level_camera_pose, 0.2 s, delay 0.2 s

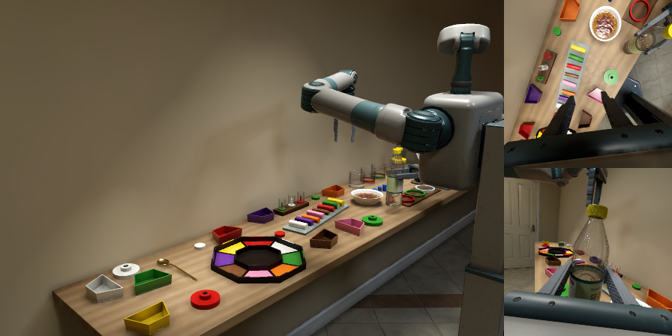R 648 577 2026, -97 1 -26, -26 1 97, 68. L 398 390 1952, 0 100 -1, 98 0 -19, 60. Base. Camera 764, 0 26 97, 100 1 0
R662644756403501474474501597068 L600598738500600499598500481060 B500500500

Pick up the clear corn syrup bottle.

R643635750408500461461500592064 L600597738500600500598500481060
